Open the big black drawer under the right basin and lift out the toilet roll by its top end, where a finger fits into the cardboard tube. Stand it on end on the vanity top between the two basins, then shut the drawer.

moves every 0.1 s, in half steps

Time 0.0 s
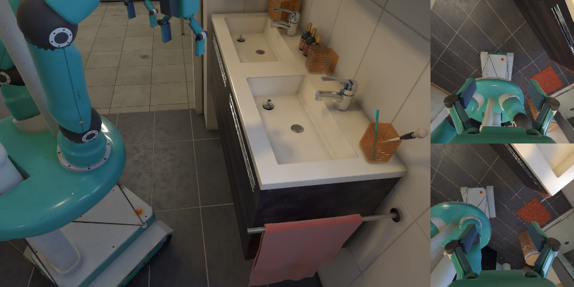C546 R484587415500600500579500439096e429556377 L443604492500600500579500439096e374566481

R500498500 L500498500
R503502496503502501500
R506510494509506500500
R511522492516512500500
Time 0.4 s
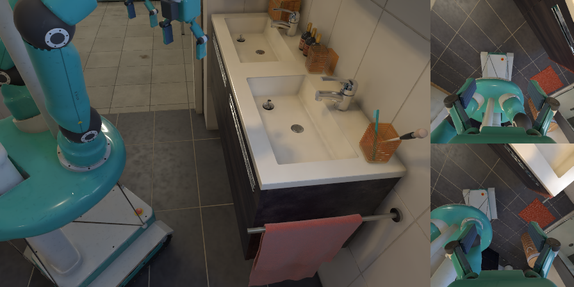C546 R485589414500600505577503437096e428556376 L443605492500600500579500439096e374566481

R517532489522514502500
R521540489526516502500
R523544488528520501500
R523544488529522503500
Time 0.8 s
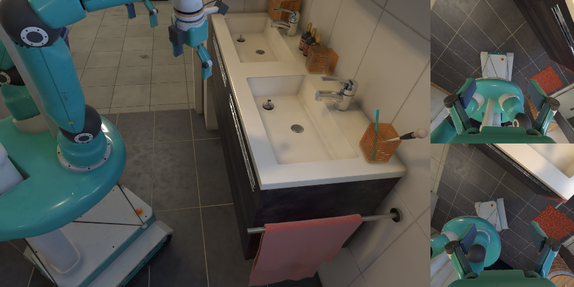C546 R490599411500597524568518429096e423555376 L443605492500600500579500439096e374566481

R522544486530522502500
R522544486530520500500
R522544486530520500500
R522546486528522501500
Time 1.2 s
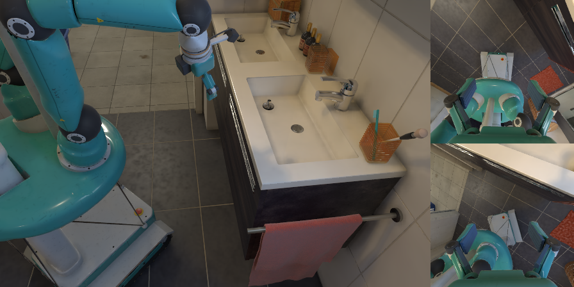C546 R495609408504589546556536425096e420554380 L443604492500600500579500439096e374566481

R522546486528522501500
R522546486530522500500
R522546486530522500500
R520546487527522499500
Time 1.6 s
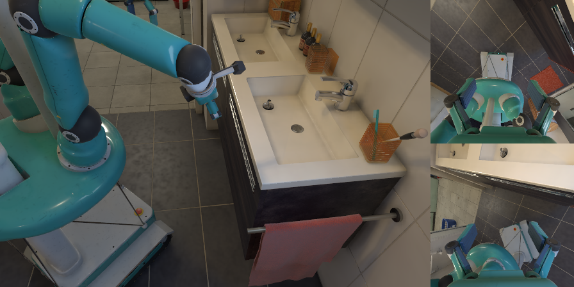C546 R500620405513577563543553427096e424554383 L443604492500600500579500439096e374566481

R520546487527522499500
R519544485530522500500
R519544485530522500500
R520546487528522501500
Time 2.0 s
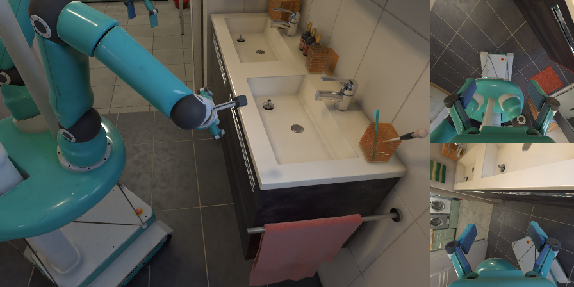C546 R504630402524561575531569434096e432556382 L443604492500600500579500439096e374566481

R518546488527522499500
R517546486527524499500
R518544483528524501500
R518544483529522498500
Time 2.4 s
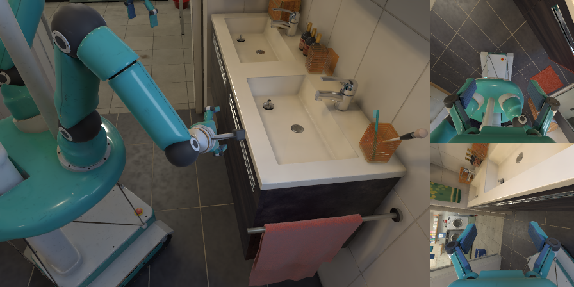C546 R508641399538544581520582446096e442561377 L443604492500600500579500439096e374566481

R517546486529522498500
R517546486528524501500
R519544485527524499500
R521546484527524499500
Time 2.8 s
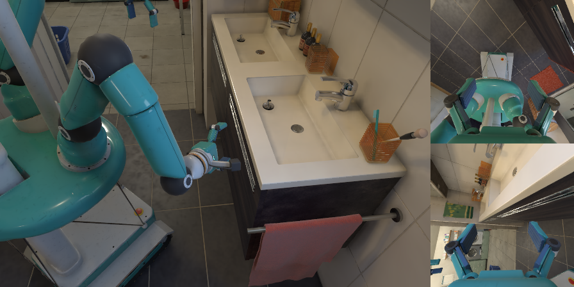C546 R513651396553527581513591462096e454570368 L443604492500600500579500439096e374566481

R524548485527524499500
R525548487528524496500
R526546488528524496500
R527546487526524497500
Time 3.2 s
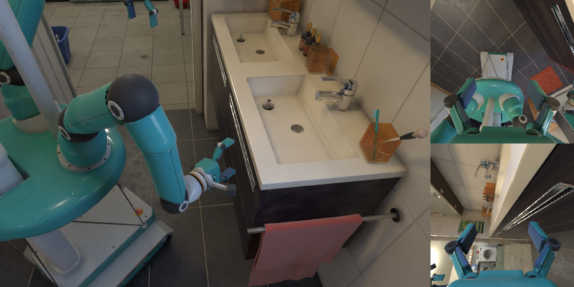C546 R518662393567509574509598480096e465584359 L443604492500600500579500439096e374566481

R527546487526524497500
R528544489526524497500
R529540491523522497500
R524532494519518497500
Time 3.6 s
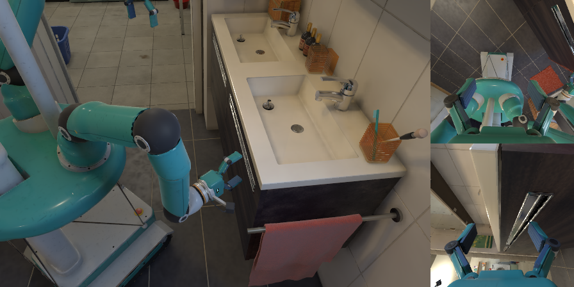C546 R525672391578495562509600497096e475601355 L443604492500600500579500439096e374566481

R515522494512514498500
R507510496508508498500
R502502499
hold
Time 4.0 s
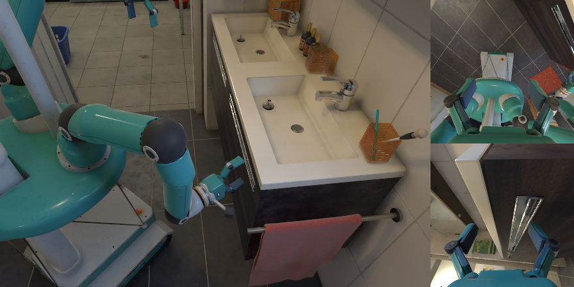C546 R526675391581491557510599501096e478608355 L443604492500600500579500439096e374566481

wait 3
R500496500
hold
R500496500
hold
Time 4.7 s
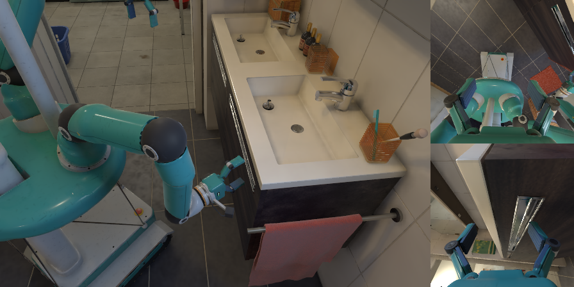C546 R526674391581491558510599501096e478607355 L443605492500600500579500439096e374566481

hold
R502498499
R515500499
R530504500
R532502501
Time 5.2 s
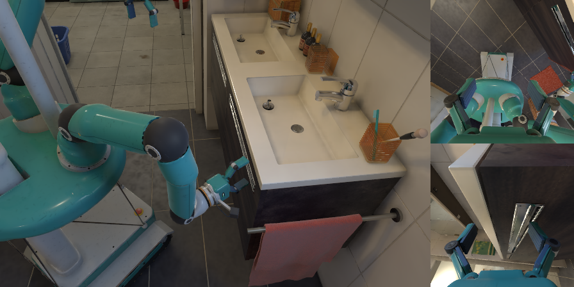C546 R531675391581491558510599501096e478608356 L443604492500600500579500439096e374566481

R525498500
R514494501
R509492500
R506492499501500497500
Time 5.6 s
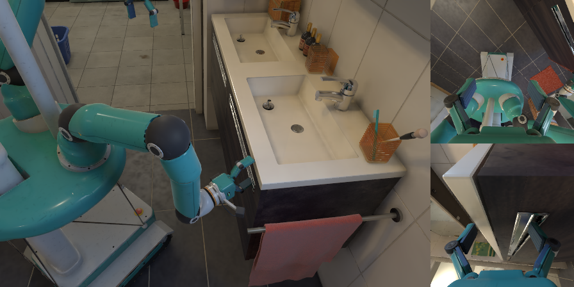C546 R534674391581491558510599501096e479608358 L443605492500600500579500439096e374566481

R504492500
R503494501500500496500
R504494500501500493500
R505494502501500493500
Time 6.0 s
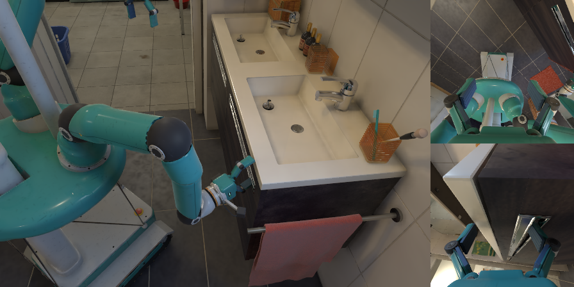C546 R535674391581488558514599502096e480609358 L443604492500600500579500439096e374566481

R503494501501500493500
R500494500501500490500
R497494499502500487500
R495494498502500487500
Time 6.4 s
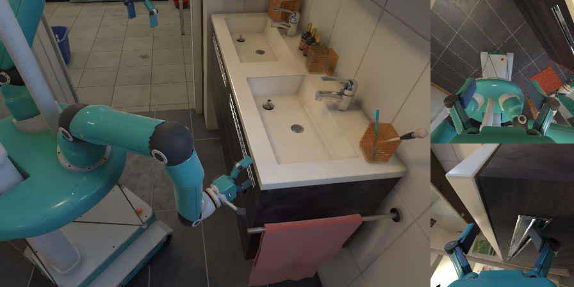C546 R534674391580482557520598502096e481612358 L443605492500600500579500439096e374566481

R495494498502500487500
R489494497
R482492496
R476492497
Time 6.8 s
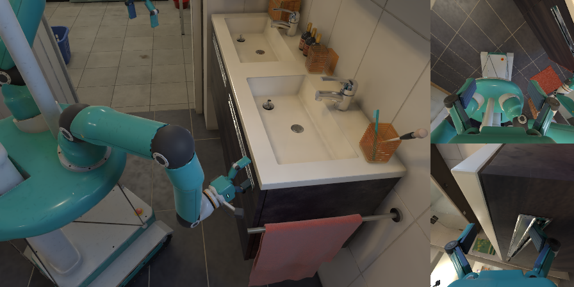C546 R533674391580480557523597502096e481614357 L443605492500600500579500439096e374566481

R470492496503498496500
R466492496 L495496498
R460492494
R443492492
